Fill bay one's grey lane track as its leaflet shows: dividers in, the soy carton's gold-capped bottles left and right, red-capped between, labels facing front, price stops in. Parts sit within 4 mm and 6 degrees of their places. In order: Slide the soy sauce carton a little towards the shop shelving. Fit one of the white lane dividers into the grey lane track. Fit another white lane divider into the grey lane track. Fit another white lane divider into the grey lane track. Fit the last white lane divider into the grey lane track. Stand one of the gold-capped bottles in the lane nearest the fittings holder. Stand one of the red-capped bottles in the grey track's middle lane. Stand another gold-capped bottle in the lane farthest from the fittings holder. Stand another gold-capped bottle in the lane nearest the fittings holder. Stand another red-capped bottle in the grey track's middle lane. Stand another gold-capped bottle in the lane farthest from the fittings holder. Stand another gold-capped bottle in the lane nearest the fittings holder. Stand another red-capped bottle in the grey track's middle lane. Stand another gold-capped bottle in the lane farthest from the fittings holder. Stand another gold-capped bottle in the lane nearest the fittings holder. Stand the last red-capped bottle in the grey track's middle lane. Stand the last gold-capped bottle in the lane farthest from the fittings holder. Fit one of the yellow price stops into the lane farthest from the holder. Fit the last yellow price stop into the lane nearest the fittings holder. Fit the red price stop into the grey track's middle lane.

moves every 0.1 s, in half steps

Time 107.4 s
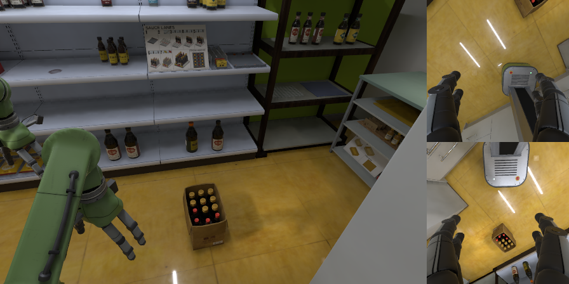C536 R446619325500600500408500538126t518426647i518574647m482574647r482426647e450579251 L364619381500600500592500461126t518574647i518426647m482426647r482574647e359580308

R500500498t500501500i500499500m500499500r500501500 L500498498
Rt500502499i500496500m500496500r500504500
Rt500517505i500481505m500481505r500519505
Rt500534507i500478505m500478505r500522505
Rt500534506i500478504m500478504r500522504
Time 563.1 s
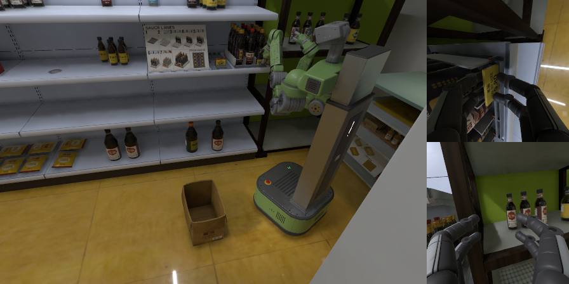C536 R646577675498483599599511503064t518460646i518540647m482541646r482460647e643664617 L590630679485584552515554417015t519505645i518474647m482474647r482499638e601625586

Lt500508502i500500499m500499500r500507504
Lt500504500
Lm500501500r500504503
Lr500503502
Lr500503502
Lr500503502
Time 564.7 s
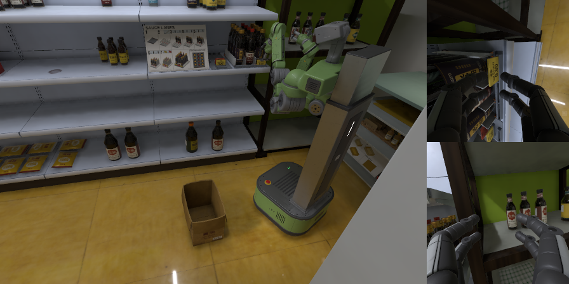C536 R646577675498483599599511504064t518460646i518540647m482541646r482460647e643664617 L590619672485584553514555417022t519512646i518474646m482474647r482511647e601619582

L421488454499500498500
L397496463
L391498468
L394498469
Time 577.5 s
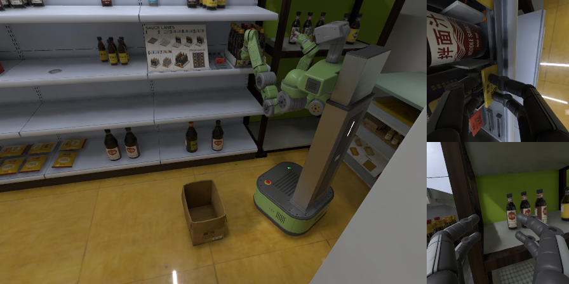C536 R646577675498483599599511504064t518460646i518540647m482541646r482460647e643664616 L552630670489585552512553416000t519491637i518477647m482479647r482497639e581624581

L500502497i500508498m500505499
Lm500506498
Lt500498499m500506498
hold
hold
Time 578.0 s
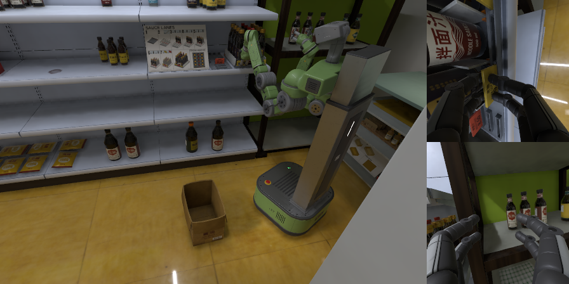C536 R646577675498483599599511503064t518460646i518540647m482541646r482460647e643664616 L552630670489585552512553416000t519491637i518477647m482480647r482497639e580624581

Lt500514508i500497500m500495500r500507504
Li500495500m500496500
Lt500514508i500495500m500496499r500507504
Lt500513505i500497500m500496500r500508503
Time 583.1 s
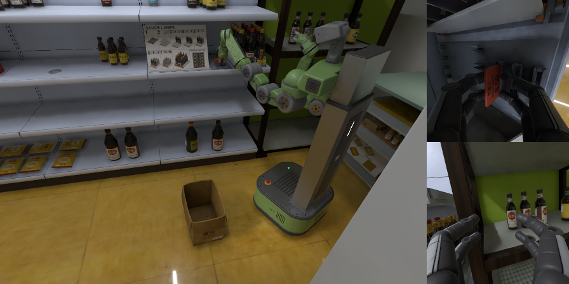C536 R646577675498483599599511504064t518460646i518540647m482541646r482460647e644664616 L513630679486582556519557420021t519511646i518474647m482474647r482511646e559614587

Lt500486493r500492497
Lt500486493i500505500
Lt500488493i500504500m500504500
hold
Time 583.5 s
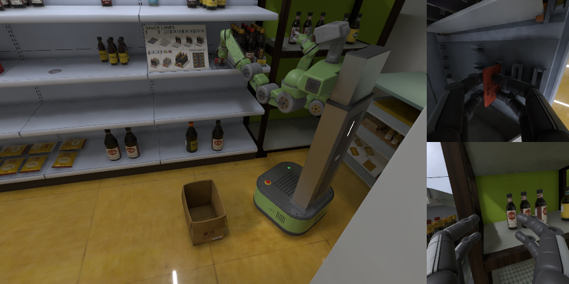C536 R646577675498483599599511503064t518460646i518540647m482541646r482460647e644664616 L513630679486582555519557420002t519497639i518478647m482478647r482504644e559614587

Lt500491496i500503500
Li500505500m500504500
Lt500493498i500507499m500506500
Lt500493497i500508498m500507499
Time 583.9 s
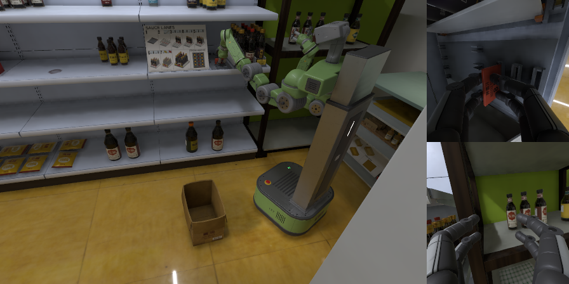C536 R646577675498483599599511504064t518460646i518540647m482541646r482460647e644664616 L513630679486582556519557420000t519493639i518478648m482478648r482503644e559614587

Lm500508498
Lt499493495m500507498
hold
Lt500499497i500503498m500502498r500495497
Lm500502499r500494497
Lt501498497m500502499r500495497
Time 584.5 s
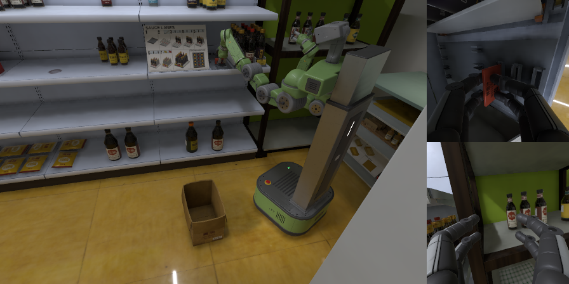C536 R646577675498483599599511503064t518460646i518540647m482541646r482460647e644664616 L513630679487582555519557420000t518494638i518478647m482479647r482500642e559614587

Lt501497496i500505498m500504498r500496497
Lt500496497i500507498m500505498r500496497
Lt500495498i500508498m500506498
Lt499494499i500507498m500507498
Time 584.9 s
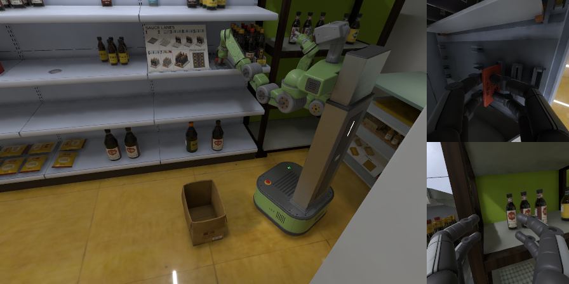C536 R646577675498483599599511503064t518460646i518540647m482541646r482460647e644664616 L513630679486582556519557420000t519493637i518479647m482479647r482498640e559614587

hold
Li500504500m500503500
Li500505499m500505499r500499499
Lm500507499r500498499
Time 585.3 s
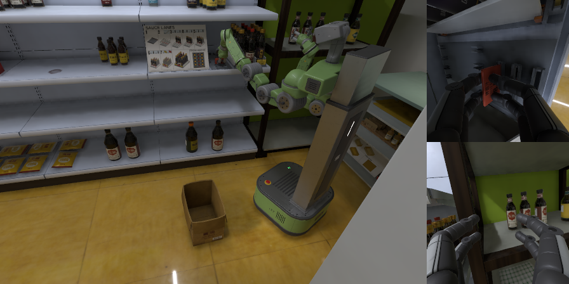C536 R646577675498483599599511504064t518460646i518540647m482541646r482460647e644664616 L513630679487582556519557420000t519492638i518477648m482477648r482496639e559614587

hold
Lm500508498
hold
L500494500
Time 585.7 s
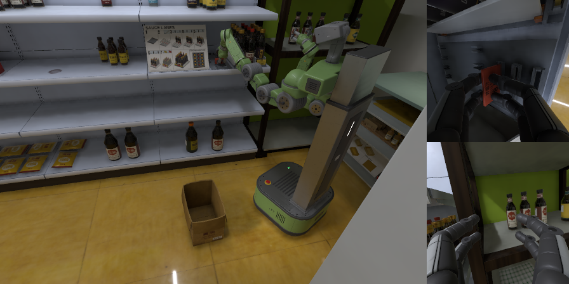C536 R646577675498483599599511504064t518460646i518540647m482541646r482460647e644664616 L513630679487582556519557420000t519492638i518477648m482478648r482496639e559614587

L500488500
L502478499
L502472499
L502474499
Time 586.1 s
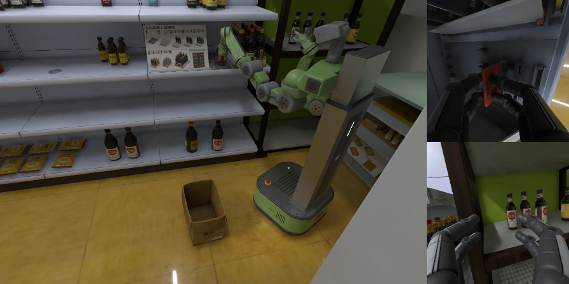C536 R646577675498483599599511503064t518460646i518540647m482541646r482460647e644664616 L513626679487582555519557420000t518491638i518477648m482479648r482496639e559609587

L502482499m500502499
L502488496t500497498i500505499
hold
L500498497r500498499
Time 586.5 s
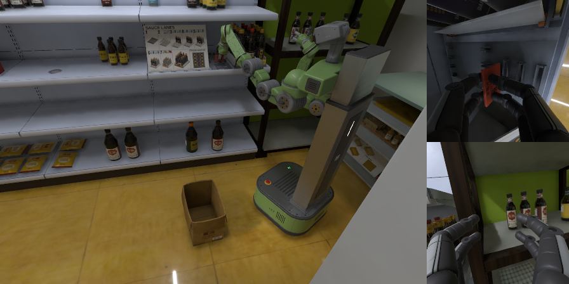C536 R646577675498483599599511503064t518460646i518540647m482541646r482460647e644664616 L513624679486582555519557420000t518491638i518477648m482478648r482496639e559607587

Lm500504498
Lt500497499m500505498
hold
hold
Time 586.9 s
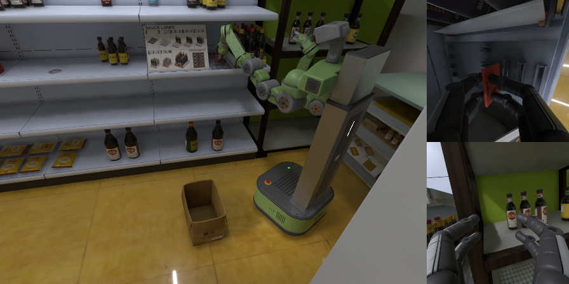C536 R646577675498483599599511503064t518460646i518540647m482541646r482460647e644664616 L512624679486582556519557420000t518491638i518477648m482478647r482496639e559607587

L508498488
L514496476500502500500
L523496455497504500500
L531496438494506499500
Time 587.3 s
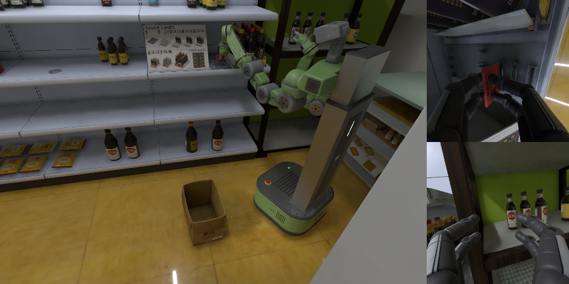C536 R646577675498483599599511503064t518460646i518540647m482541646r482460647e644664616 L515623675487582555518557420000t518491638i518476648m482478647r482496639e560612585

L540496426494506499500
L547494425494506499500
L564494442494506499500
L584496467494504499500
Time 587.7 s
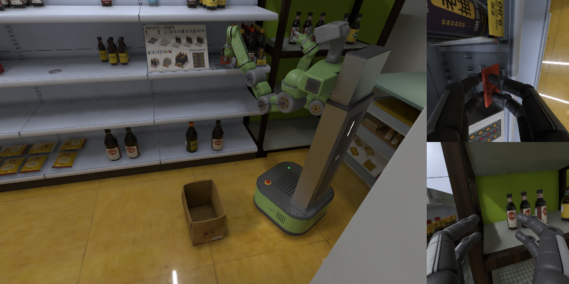C536 R646577675498483599599511504064t518460646i518540647m482541646r482460647e644664616 L525622661488583554514555418000t518491638i518476648m482479647r482496639e565619577

L600500495494502499500
L609500516
L611502525
L610502526
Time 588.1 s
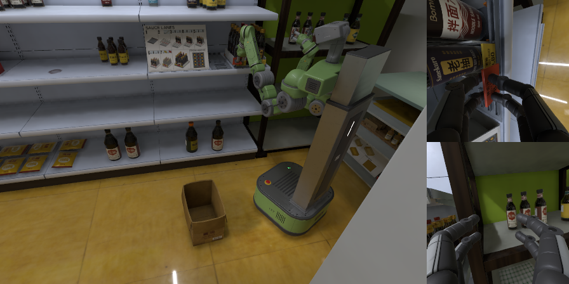C536 R646577675499483599599511503064t518460646i518540647m482541646r482460647e644664616 L544623662488584553514554417000t518491638i518476648m482479647r482496639e578622578

L608500524
L601498525
L578502529498502501500
L554506533498502507500
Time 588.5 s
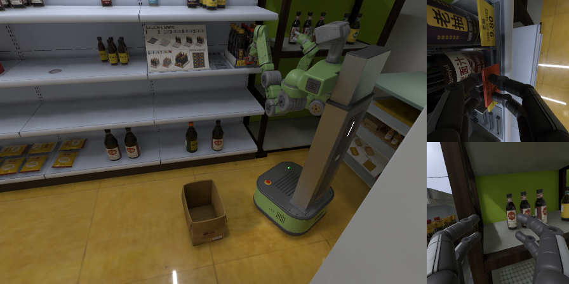C536 R646577675499483599599512503064t518460646i518540647m482541646r482460647e644664616 L567623669488585552513553416000t518491638i518476648m482479647r482496639e588622581

L525506531498500510500
L506506523499500508500
L497502513
hold
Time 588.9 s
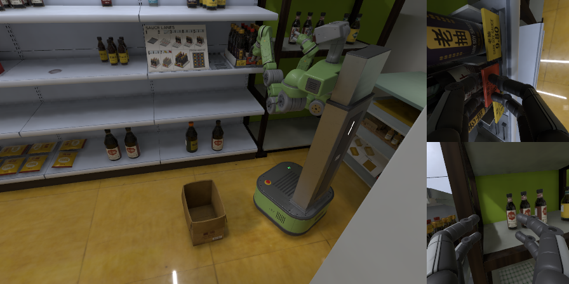C536 R646577675498483599599511503064t518460646i518540647m482541646r482460647e644664616 L571625674484585550510552415000t518491639i518476648m482479647r482496639e591621585

L499498496500500500500
hold
L500498497
hold
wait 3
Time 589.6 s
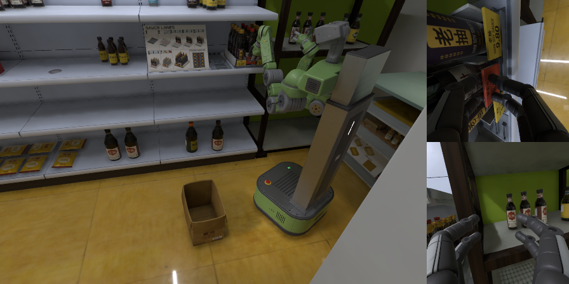C536 R646577675498483599599511503064t518460646i518540647m482541646r482460647e644664616 L570625674484585550510552415000t518491639i518476648m482479647r482496639e591621585

hold
hold
L499498498
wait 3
L501502494501502502500
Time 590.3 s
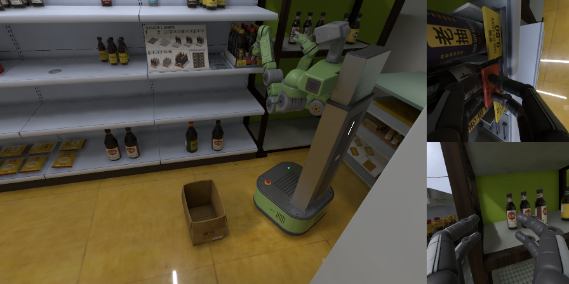C536 R646577675498483599599511503064t518460646i518540647m482541646r482460647e644664616 L570625674484585550510552415000t518491639i518476648m482479647r482496639e591621585

L499506493
L499510493501502502500
L499510496
L500510497
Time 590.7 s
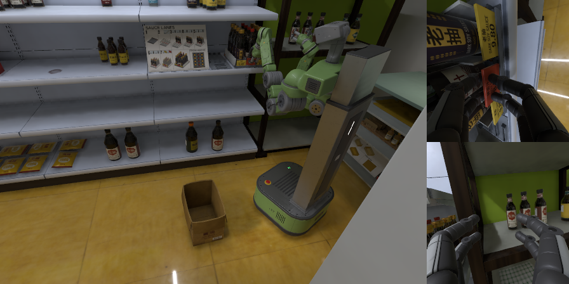C536 R646577675498483599599511504064t518460646i518540647m482541646r482460647e644664616 L570627674484584551508553415000t518491639i518476648m482479647r482496639e591624584

hold
L500502497
hold
hold
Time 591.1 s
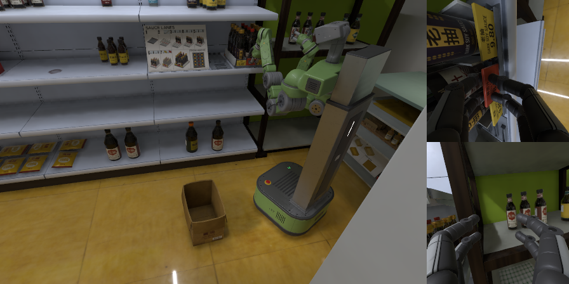C536 R646577675498483599599511503064t518460646i518540647m482541646r482460647e644664616 L570627674484584551508553416000t518491638i518476648m482478647r482495638e591625584

hold
hold
L504500499
L508498501
L511498501499500498500
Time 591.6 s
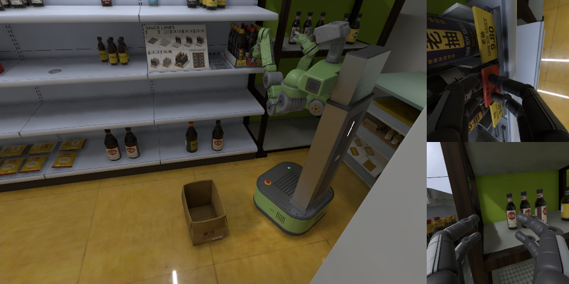C536 R646577675498483599599511503064t518460646i518540647m482541646r482460647e644664616 L571628674484584551508553415000t518491639i518477648m482478647r482495639e592625584

L510500502
L504502499501502492500
L500506497503502487500
L496508498504502489500m500503499
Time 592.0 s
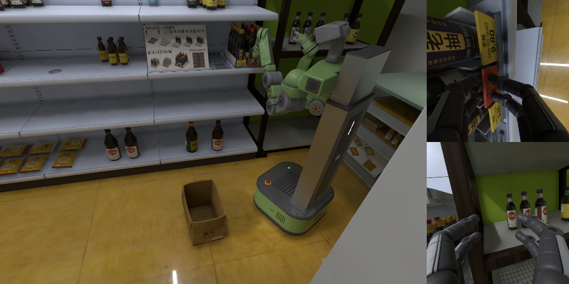C536 R646577675498483599599511504064t518460646i518540647m482541646r482460647e644664616 L572628674488585551510552415000t518491639i518476648m482478647r482496639e591624584

L496510498504502492500t500496498i500505499m500505499
L497510497501500494500m500506499
L497508497t499496499
Lm500507499
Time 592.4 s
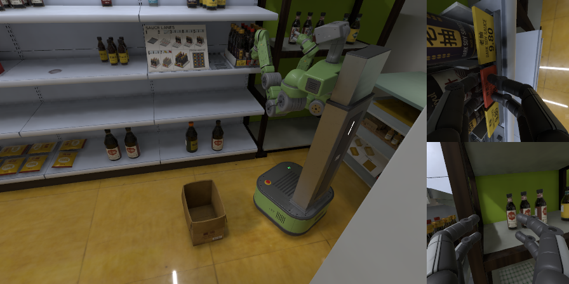C536 R646577675498483599599511503064t518460646i518540647m482541646r482460647e644664616 L571630674492585552512553416000t518490638i518476648m482479647r482496639e589625583

Lm500508498r500497498
hold
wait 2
Lt500510505i500497499m500495500r500507504
hold
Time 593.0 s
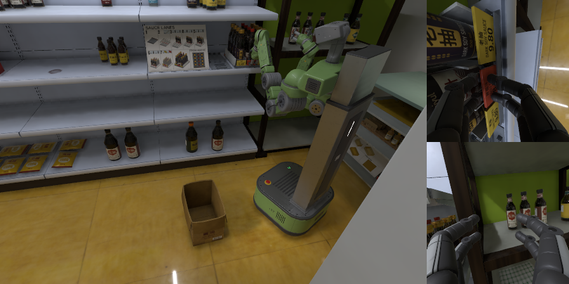C536 R646577675498483599599511503064t518460646i518540647m482541646r482460647e644664616 L571630674492585552512553416000t518489639i518475649m482479648r482496639e589626583

Lt500510504i500497499r500507504
Lt500509503i500498499m500497500r500508504
Lt500509502i500501498m500499499r500508503
Lt501508502i500502499r500507503
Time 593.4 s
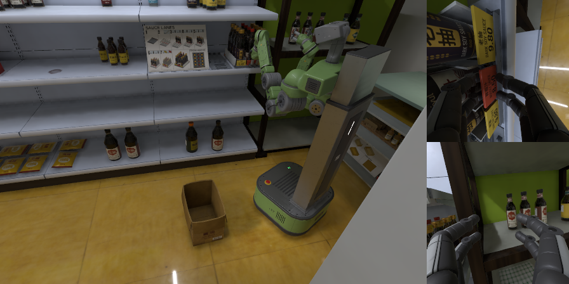C536 R646577675498483599599511503064t518460646i518540647m482541646r482460647e644664616 L571631674492585552512553416015t518504645i518472647m482474647r482506644e589626583

Lt501506501r500505502
Lt501504501
hold
Lt500502501
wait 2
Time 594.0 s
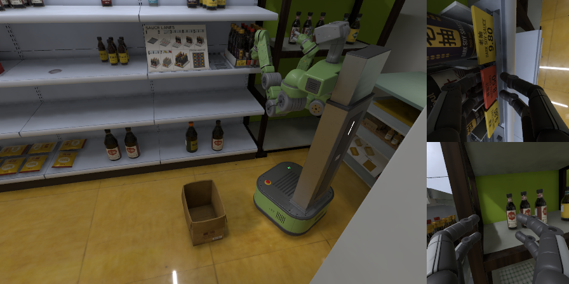C536 R646577675498483599599511503064t518460646i518540647m482541646r482460647e644664616 L571631674492585552512553416021t519511647i518474646m482474647r482511646e589626583

L500488497
L500476497
Re502500499 L502462493e497484513
L504454486
